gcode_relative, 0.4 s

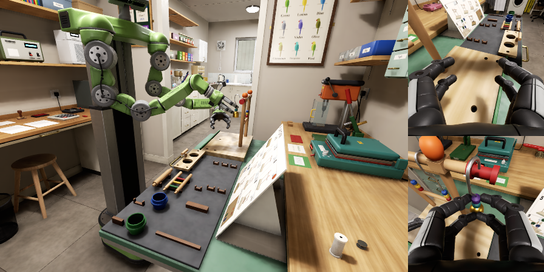R 586 183 275, 74 41 -53, 47 -88 -2, 12, tips 18 -14 146, 18 14 146, -18 7 143, -18 -5 143. L 473 292 139, 43 -81 -40, -89 -45 -4, 75, tips 19 46 146, 18 -45 146, -18 -45 146, -18 45 147. Base. Camera 880 -791 462, -41 85 -33, 90 44 3

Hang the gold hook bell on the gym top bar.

T1 G91 G1 X17.3 Y1.9 Z-3.6 A0.2 B-0.2 C0.7 S0.1
T2 G91 G1 X0.0 Y0.0 Z0.0 A0.0 B0.0 C0.0 S75.5
